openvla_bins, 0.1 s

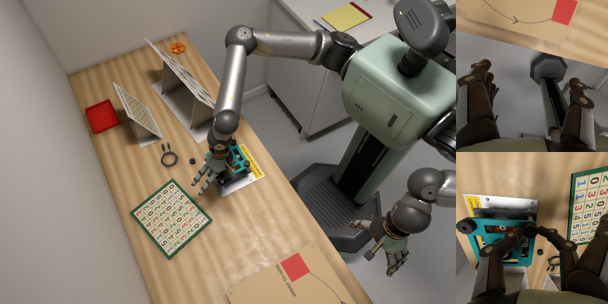R -26 82 1237, 0 54 84, -80 51 -33, 20, tips 0 -22 145, 23 103 128, 0 16 148, -23 103 128. L 403 257 930, 4 51 86, -61 -67 43, 126, tips 0 76 145, 23 -74 147, 0 -74 147, -23 -74 147. Base. Camera 1222, -4 -51 -86

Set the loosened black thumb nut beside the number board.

128 128 128 126 106 92 11 128 128 128 128 128 128 128 128 128 128 128 128 128 128 128 128 128 128 255 128 128 128 128 128 128 128 128 128 128 128 128 128 128 128
